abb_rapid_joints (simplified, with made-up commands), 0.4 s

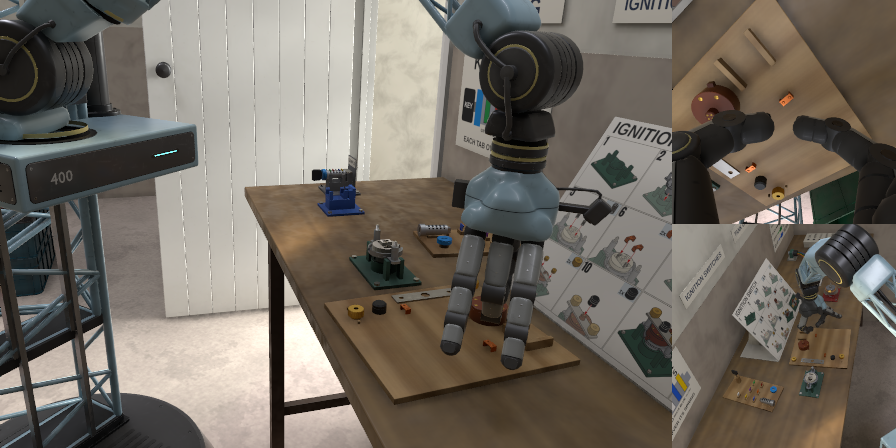R joints -26 47 -30 93 29 49 68, 778 70 64, -1 0 -100, 11 -99 0, 16, tips 0 -21 158, 30 124 157, 0 18 160, -30 124 158. Torso joints 468. Camera 887 -555 376, -44 83 -33, 88 48 3
MoveAbsJ [-25.7,47.1,-29.6,92.8,28.9,48.7,67.9], v10, fine, tool0;
g_MoveTo 15.6;
Set_thumb [0.0,-20.9,158.1];
Set_index [30.3,124.3,156.8];
Set_middle [0.0,18.1,159.9];
Set_ring [-30.3,124.0,157.7];
Set_torso [468.2];

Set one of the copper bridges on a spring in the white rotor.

MoveAbsJ [-20.4,46.1,-21.6,92.6,21.9,46.1,38.3], v80, fine, tool0;
g_MoveTo 15.7;
Set_thumb [0.0,-21.0,158.2];
Set_index [30.3,124.3,156.7];
Set_middle [0.0,18.2,159.7];
Set_ring [-30.3,124.9,156.8];
